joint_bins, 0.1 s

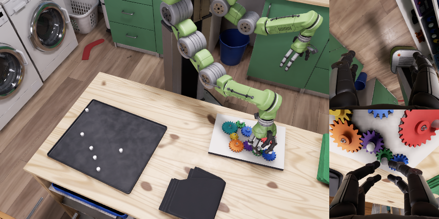R joints -6 42 6 65 130 124 72, 695 -161 74, 24 -9 -97, 35 94 0, 17, tips 19 -16 146, 18 17 146, -18 15 146, -18 -15 146. L joints 26 -35 91 61 71 -160 135, 397 350 97, 0 0 -100, 0 -100 0, 126, tips 18 74 147, 18 -74 147, -18 -74 147, -18 74 147. Torso joints 638. Base. Camera 1037 -808 1148, -55 30 -78, 52 85 -4

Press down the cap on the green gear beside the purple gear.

128 128 129 128 127 129 127 15 128 130 128 128 126 128 128 128 128 128 129 128 128 128 128 128 128 128 128 255 128 128 128 128 128 128 128 128 128 128 128 128 128 128 128 128
